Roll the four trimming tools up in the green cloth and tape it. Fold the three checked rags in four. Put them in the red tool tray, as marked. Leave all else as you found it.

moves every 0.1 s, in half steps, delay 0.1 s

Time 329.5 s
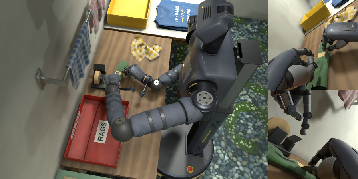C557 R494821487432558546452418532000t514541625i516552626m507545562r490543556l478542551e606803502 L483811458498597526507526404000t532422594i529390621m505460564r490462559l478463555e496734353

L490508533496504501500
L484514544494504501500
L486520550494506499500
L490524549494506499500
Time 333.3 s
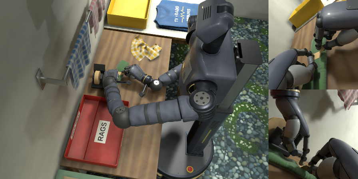C557 R494821487432558546452418532000t514541625i517552626m507545562r490543556l478542551e606803502 L481827475500599517500517401000t532422594i528395623m505460564r490462559l478463555e496748375

L507494494i501499500
L513498491i501496499
L513504493
L509508496i500497499
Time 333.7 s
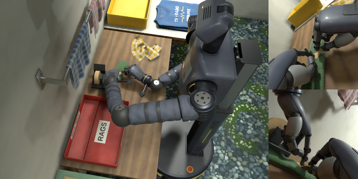C557 R494821487432558546452418532000t514541625i517552626m507545562r490543556l478542551e606803502 L483826474500599516500516401000t532422594i529392622m505460564r490462559l478463555e495745374

R500500500
hold
hold
hold
L500502500
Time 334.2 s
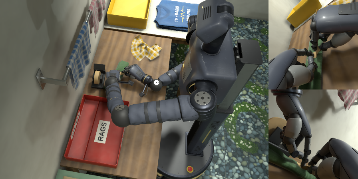C557 R494821487432558546452418532000t514541625i517552626m507545562r490543556l478542551e606803502 L483827474500599516500516401000t532422594i529390622m505460564r490462559l478463555e495746374

L500504500
hold
L502504500
L502506500
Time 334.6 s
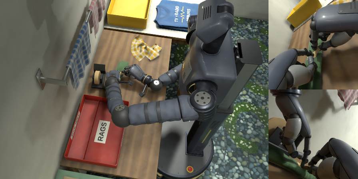C557 R494821487432558546452418532000t514541625i517552626m507545562r490543556l478542551e606803502 L483827474500599516500516401000t532422594i529390621m505460564r490462559l478463555e496746374

hold
Li500501500
L500506502
Li500502500
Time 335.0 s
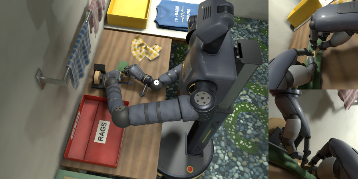C557 R494821487432558546452418532000t514541625i517552626m507545562r490543556l478542551e606803502 L483828474500599517501517401000t532422594i529389621m505460564r490462559l478463555e496746374

hold
hold
hold
R502502500 L500504498i501503502
R505504497
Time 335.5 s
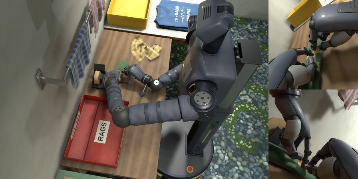C557 R494821487432558546452418532000t514541625i517552626m507545562r490543556l478542551e606803502 L483828474500599517501517401000t532422594i529389620m505460564r490462559l478463555e496747374

R507506496
R505506497
R505506497 L500506500i499504501
R505504497
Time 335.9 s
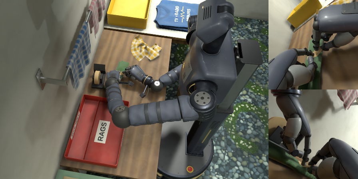C557 R495822487432557546452418532000t514541625i517552626m507545562r490543556l478542551e607803502 L483828474500598517501517402000t532422594i530389621m505460564r490462559l478463555e496747373

R504502497
hold
Li498503502
hold
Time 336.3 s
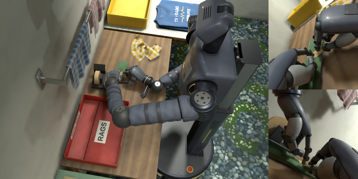C557 R496822486432558546452418532000t514541625i516552626m507545562r490543556l478542551e607803502 L484828474500598518500518402000t532422594i530390621m505460564r490462559l478463555e496747373

hold
R506498499
R511496496t503514495i503487495m500499503r500499502l500500501
R513496495t502499499i500502499m500498507r500499504l501498505 Li498503501
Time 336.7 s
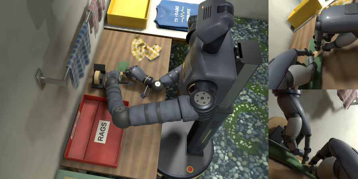C557 R497822486432558546452418532000t514541625i517552626m507545563r490543556l478542551e608803502 L484828474500598518500518402000t532422594i530390622m505460564r490462559l478463555e496747373

R513494495t501498500m500500508r500497507
R513494495500500502500t501488500i497511499m500501507r500498507l501498506 Li497503501
R514496497t500493500i498507500m500500505r500499505l500499504
R512498498t500486499i498511500r500500502l500500502
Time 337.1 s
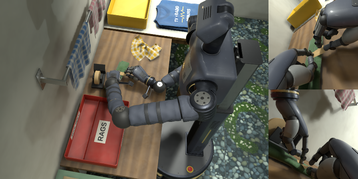C557 R499821485432557546453418532002t515535624i516559625m507544572r490540564l479539558e609803502 L484828474500598518500518402000t532422594i528389621m505460564r490462559l478463555e496747373

R512496498t500496500i499504500r500500502l500500501
R512496498t500495500i500505500
R512496500i500503500
R510496500 Li501505501
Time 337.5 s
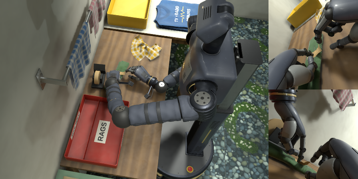C557 R502820485432557546453418532013t515527624i515566625m507543574r490540566l479539559e612802502 L483828474500598517501517402000t532422594i527389621m505460564r490462559l478463555e496747374

R510496498
R508498498
hold
hold
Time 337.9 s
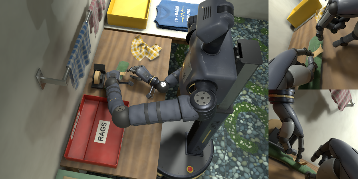C557 R504820484432557546453418532014t515526624i515567625m507543574r490540566l479539559e613801502 L483828474500598517501517402000t532422594i528390621m505460564r490462559l478463555e496747374

hold
L500492500
L500484500i501504502
L502484500498502500500
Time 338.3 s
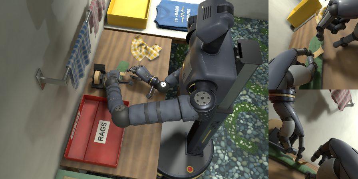C557 R504820484432557546453418532014t515526624i515567625m507543574r490540566l479539559e613801502 L483827474500599517500517401000t532422594i528393622m505460564r490462559l478463555e496746374

L505490497i500498500
L511494494i500497499
L516498491
L515508493i500498499
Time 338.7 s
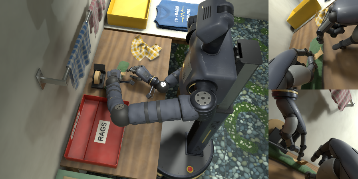C557 R504820484432557546453418532014t515526624i515567625m507543574r490540566l479539559e613801502 L486825473500599516500516401000t532422594i529391622m505460564r490462559l478463555e495742373

L507512496
L502512500
hold
L500500500
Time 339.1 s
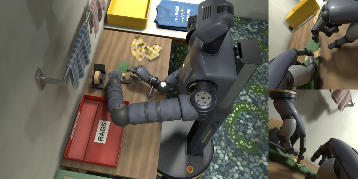C557 R504820484432557546453418532014t515526624i515567625m507543574r490540566l479539559e613801502 L486827472500599516500516401000t532422594i529390621m505460564r490462559l478463555e495743373

R500500500
hold
L500504500
L500508500
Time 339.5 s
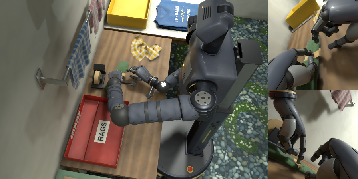C557 R504820484432557546453418532014t515526624i515567625m507543574r490540566l479539559e613801502 L487827472500599516500516401000t532422594i529390621m505460564r490462559l478463555e495743373

L500508500
L502510500
Li500501501
L500508498i500502501
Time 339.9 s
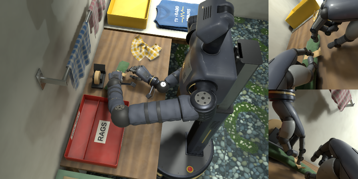C557 R504820484432557546453418532014t515526624i515567625m507543574r490540566l479539559e613801502 L487828472500599517500517401000t532422594i529388620m505460564r490462559l478463555e495744373

L500508498i500504501
Li500504501
L500510500i499505502
hold
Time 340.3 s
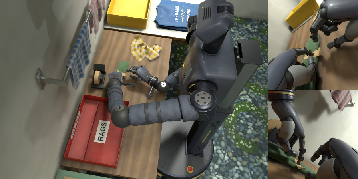C557 R504820484432557546453418532014t515526624i515567625m507543574r490540566l479539559e613801502 L487828472500598518500518402000t532422594i529388620m505460564r490462559l478463555e495745373

Li499506503
L500510498
hold
Li500506502
